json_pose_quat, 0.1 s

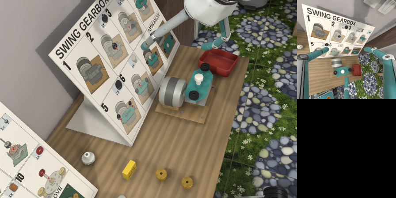R 470 -89 274, 44 -49 -75, -65 -75 11, 136, tips 0 -74 200, 65 38 200, -65 38 200. Camera 371 425 648, 21 -63 -75, -97 -24 -6
{"arm": {"position": [0.470, -0.089, 0.274], "rotation": [0.171, 0.884, -0.306, 0.311], "gripper": 0.136, "thumb": [0.000, -0.074, 0.200], "index": [0.065, 0.038, 0.200], "middle": [-0.065, 0.038, 0.200]}}

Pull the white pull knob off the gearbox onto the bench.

{"arm": {"position": [0.452, -0.101, 0.250], "rotation": [0.117, 0.927, -0.258, 0.246], "gripper": 0.119, "thumb": [0.000, -0.063, 0.200], "index": [0.056, 0.032, 0.200], "middle": [-0.056, 0.032, 0.200]}}
